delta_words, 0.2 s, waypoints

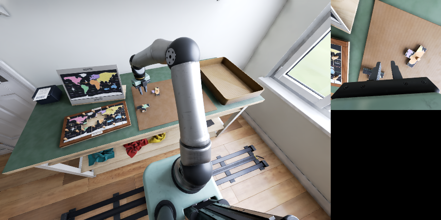R -156 553 574, 0 100 0, 76 0 65, 28. Base. Camera 631, 0 80 60, 100 0 0

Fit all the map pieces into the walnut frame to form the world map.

R right 26 down 2 away 19 ccw 9 B500500500
